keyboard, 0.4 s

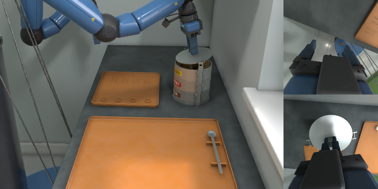R 206 465 1303, 22 98 5, 21 0 -98, 14. L -219 527 1655, 13 99 11, 13 9 -99, 94. Base. Camera 1494, 0 45 89, 100 0 0

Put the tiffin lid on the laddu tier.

R> d4 f5 k2 j9 x13
